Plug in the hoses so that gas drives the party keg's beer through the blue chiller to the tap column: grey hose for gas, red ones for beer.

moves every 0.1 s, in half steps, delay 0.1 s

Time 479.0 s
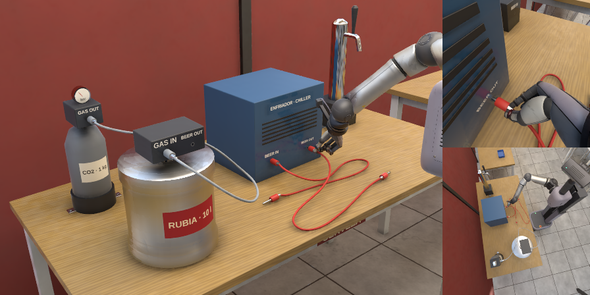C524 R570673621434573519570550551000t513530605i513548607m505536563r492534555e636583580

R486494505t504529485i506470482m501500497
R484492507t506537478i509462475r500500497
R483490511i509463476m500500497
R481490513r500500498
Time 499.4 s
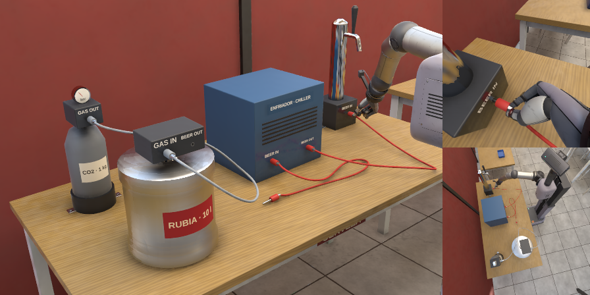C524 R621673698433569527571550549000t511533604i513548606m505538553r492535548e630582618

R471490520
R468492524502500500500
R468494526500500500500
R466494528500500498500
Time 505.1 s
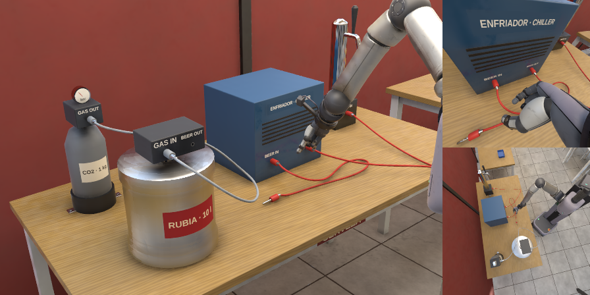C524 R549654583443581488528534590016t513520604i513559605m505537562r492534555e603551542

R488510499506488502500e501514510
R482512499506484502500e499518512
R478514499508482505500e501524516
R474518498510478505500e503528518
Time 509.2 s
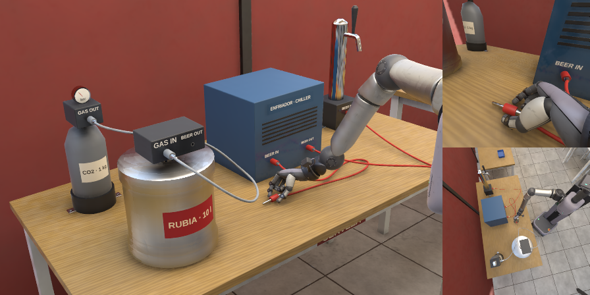C524 R529686570445575462443499582016t513520604i513559605m505537562r492534555e602591555

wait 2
Rt500503500i500498500
Rt500504500i500497500
hold
Rt500504500i500497500
hold
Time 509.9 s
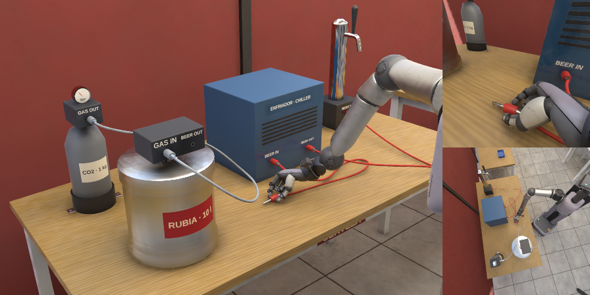C524 R529686570445575462443499582012t513523604i513557605m505537562r492534555e602591554

Rt499503500i499497500
Rt500503500i500497500
Rt500504500
Rt500501500i501500500
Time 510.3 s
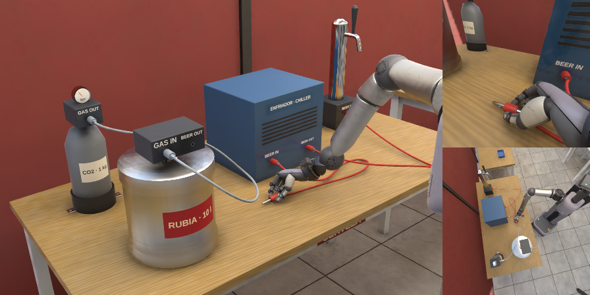C524 R529686570445575462443499582007t513526604i513555605m505537562r492534555e602591554

Rt501510497i502490497m500500499r500500499
Rt502520492i503480493m500500497r500500497
Rt503526488i504475489
Rm500500497
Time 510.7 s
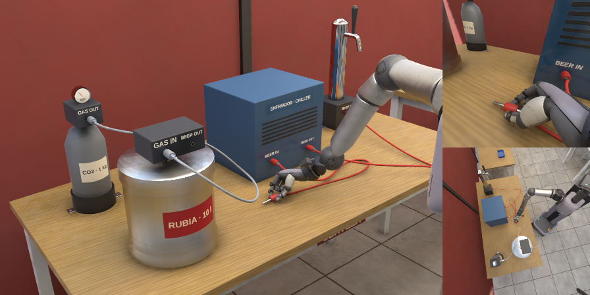C524 R529686570445575462443499582005t513528604i514553605m505537561r492534554e602591554

Ri505475489m500500497r500500498
Rr500500498
Rm500500497r500500498
hold
Ri505475488m500500498r500500498
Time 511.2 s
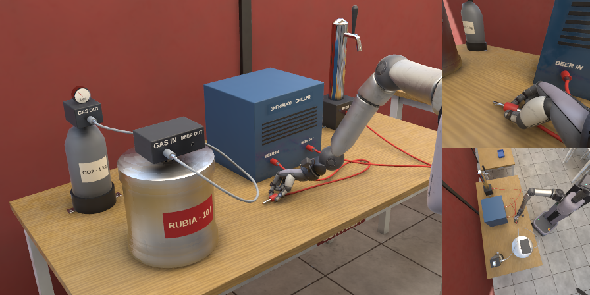C524 R529686570445575462443499582004t513529604i513553605m506537557r492534551e602591554

Rm500500498
hold
R500496498m500500498r500501498
R500492498
R500486498
R500476496498504500500
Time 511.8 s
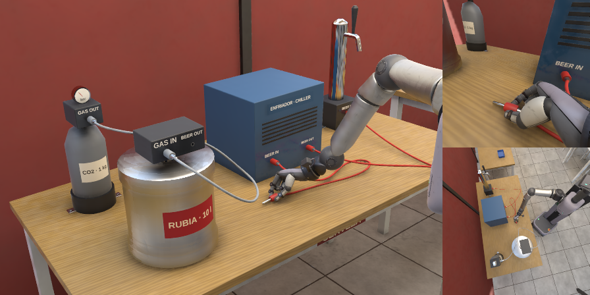C524 R529685570445575462443499582004t513529604i513553605m506537553r492535548e602590555

R503464492498510500500m500501499r500501499
R503446484498520500500
R508432474500528500500
R514422465500542500500
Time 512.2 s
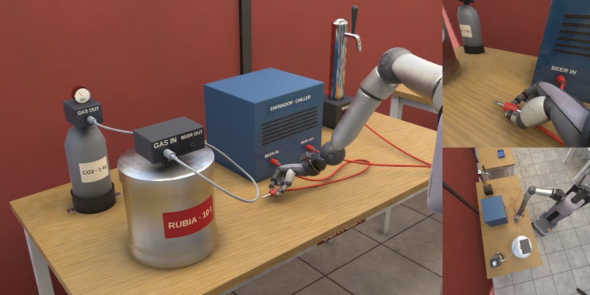C524 R529681570444574464446500584004t513529604i513553605m506538553r492536547e604585555

R523418459500552500500
R527416458500560500500
R527414454500564498500
R521414447500562498500
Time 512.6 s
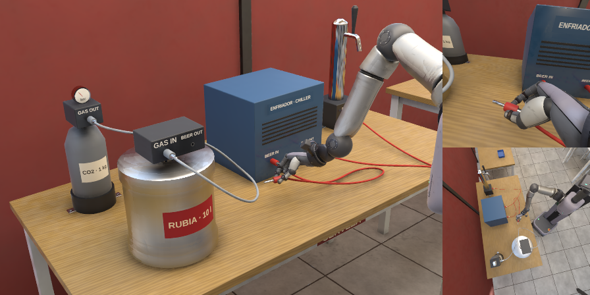C524 R532666563435573481473501596004t513529604i513553605m506538552r492536547e600568550

R512414441498560498500
R498414430496554500500
R487414421492550501500
R477414414490546503500
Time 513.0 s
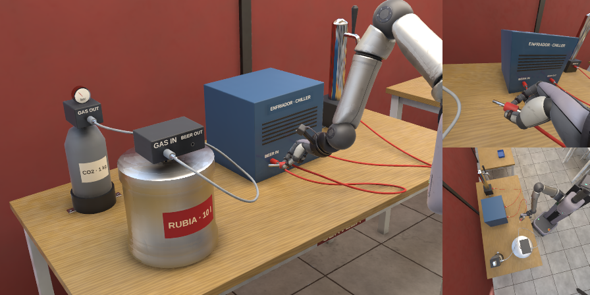C524 R535651555433574505509502600004t513529604i513553605m506538552r492536547e593553540

R470414410490544505500
R460420407488542507500
R452430407485540509500
R440442408483538511500
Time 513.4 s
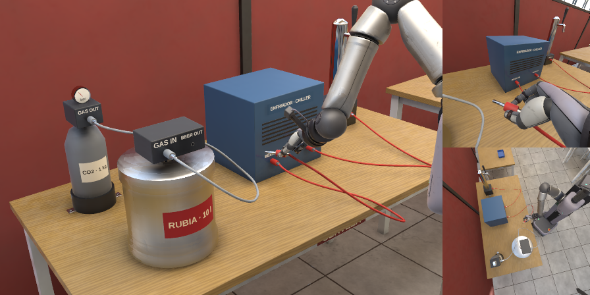C524 R530636540434573519536508593004t513529604i513553605m506538552r492536547e588543527

R430452409481536513500
R422460409481534515500
R416464408479532517500
R414466410481532519500
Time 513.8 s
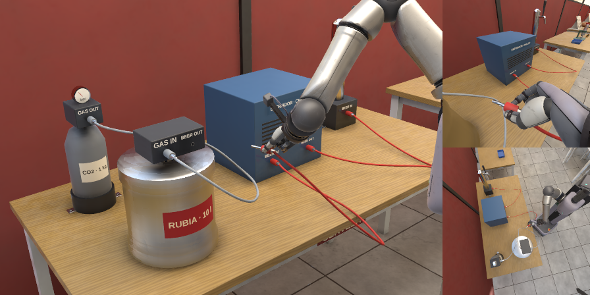C524 R518626525434570526554521581004t513529604i513553605m506538552r492536547e581541518

R414468410481532519500
R413468412483532521500
R415468412483532521500
R423470421487528519500
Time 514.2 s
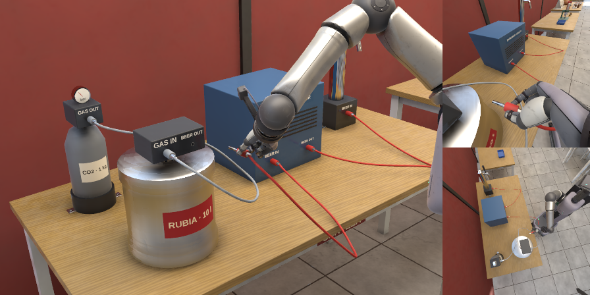C524 R504621511432566531565534568004t513529604i513553605m506538552r492536547e571545509

R434474432489524517500
R451480449491518513500
R468486466493512510500
R485492483498506506500
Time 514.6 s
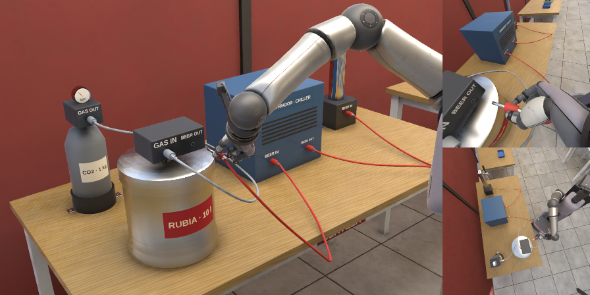C524 R490616497431561538571548552004t511529604i513553605m506538552r492536547e563551499

hold
R500498498
hold
hold
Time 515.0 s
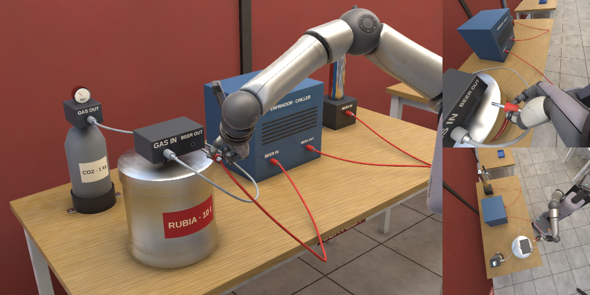C524 R488615495430560539571550549004t511529604i513553605m506538552r492536547e562552497

Rt507524489
hold
R502498500
hold
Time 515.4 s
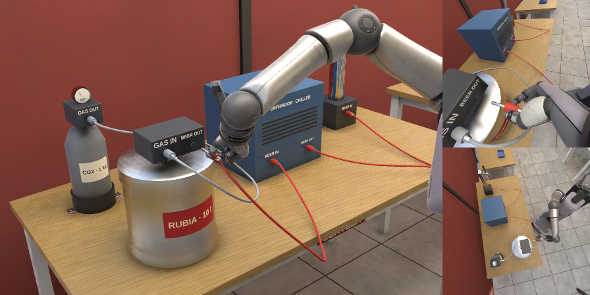C524 R488615495430560539571550550004t512529604i513553605m506538552r492536547e562552497

hold
R502498500
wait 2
R496498506496502498500
R491498513494502496500
R482498525488504493500
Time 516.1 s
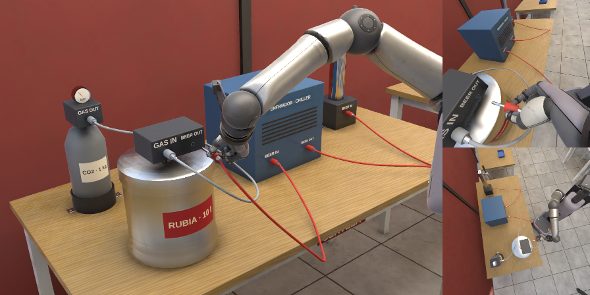C524 R488615496430560539571550549004t512529604i513553605m506538552r492536547e562552497

R478498533487506491500
R478496531487506491500
R484498523488504493500
R491498511
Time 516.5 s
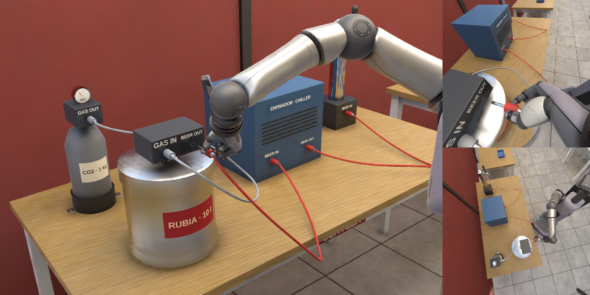C524 R485615501435566537575550543004t512529604i513553605m506538552r492536547e560556500

hold
hold
hold
hold
hold
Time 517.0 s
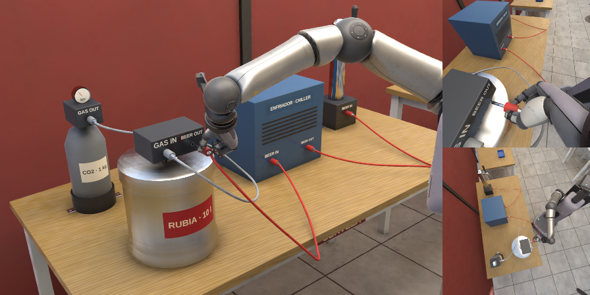C524 R483615502436568535576550541004t512529604i513553605m506538552r492536547e560557501

hold
R502498496
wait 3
Rt507525489
R500498502
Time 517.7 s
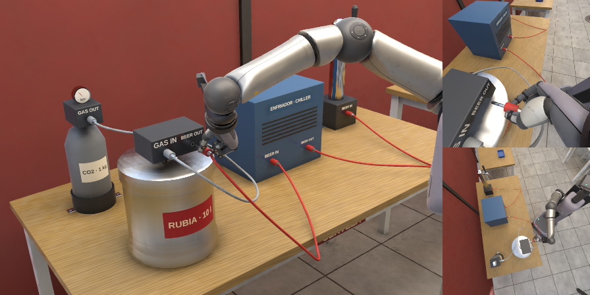C524 R483615502436568535576550541004t512529604i513553605m506538552r492536547e560557501

R498496506
R495498510
R493498510
R493498512
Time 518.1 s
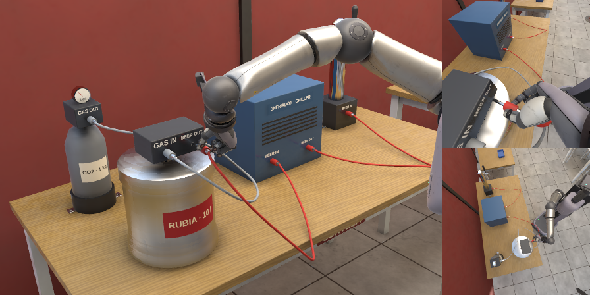C524 R483615503436568535576550541004t515529604i513553605m506538552r492536547e560558501

R491498511t503524489
R493498510
hold
hold
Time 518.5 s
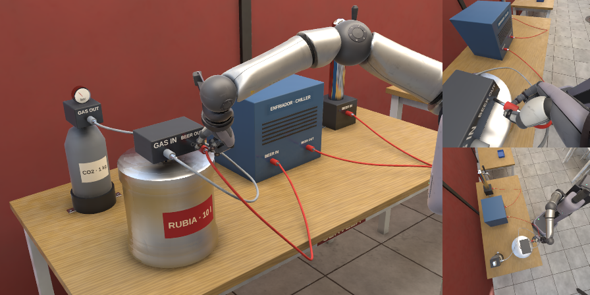C524 R482615504436568535576550541004t515529604i513553605m506538552r492536547e559559501

hold
R500500502
R502500498t502524489
R502500494
R501500492
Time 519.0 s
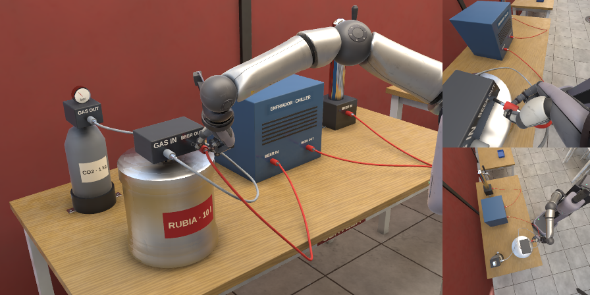C524 R482615504436568535576550541004t515529604i513553605m506538552r492536547e559559501

R501500492
hold
hold
hold
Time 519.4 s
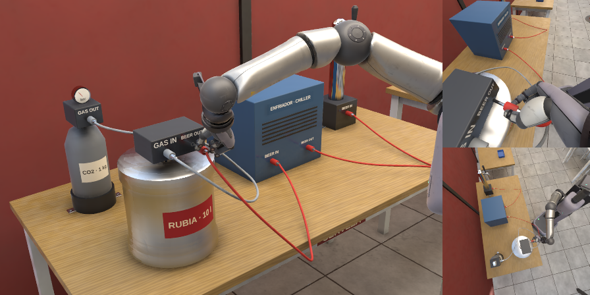C524 R482615504436568535576550541004t515529604i513553605m506538552r492536547e559559501

hold
hold
R504500498504490502500
R506502498508480505500
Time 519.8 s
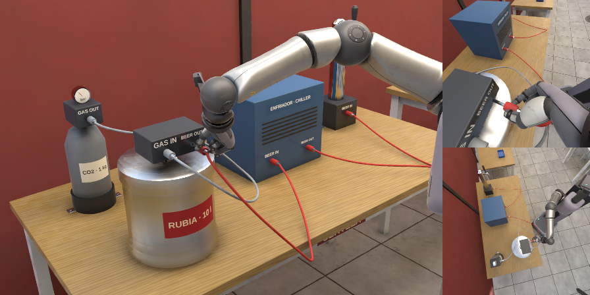C524 R482615504436568535576550541004t515529604i513553605m506538552r492536547e559559501

R508500501508482505500
hold
R500498502
R496500506
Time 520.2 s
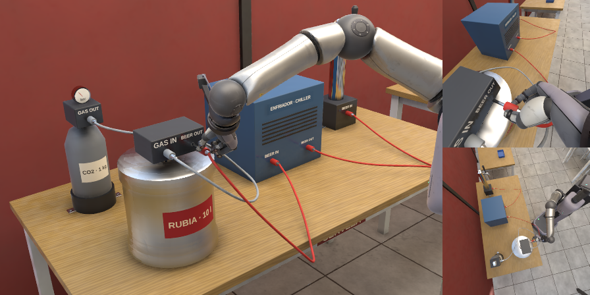C524 R482616504432566532571550550004t515529604i513553605m506538552r492536547e561556502

R495500508
R495498508
hold
hold
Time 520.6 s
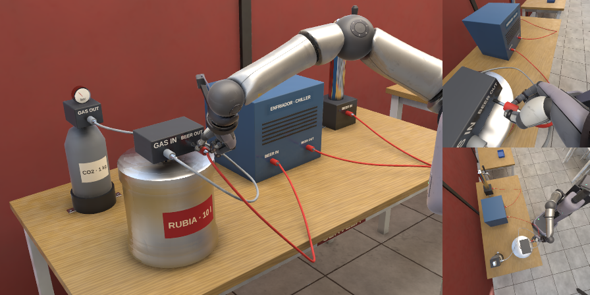C524 R481616505431565532571550550004t514529604i513553605m506538552r492536547e561556503

Rt501524489i505474488
hold
hold
hold
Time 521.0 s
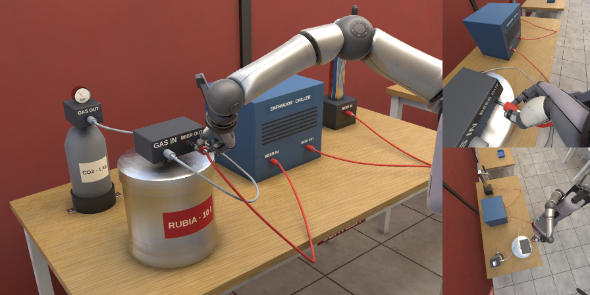C524 R481616505431565532571550550004t514529604i513553605m506538552r492536547e561557503

R496498504
R491498509
R487496513
R487496513
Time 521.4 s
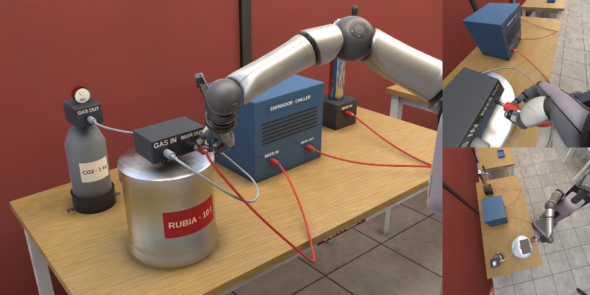C524 R481616506431566532571550550004t513529604i513553605m506538552r492536547e560557503

R487496511
R485498511
R487498513
R489496515
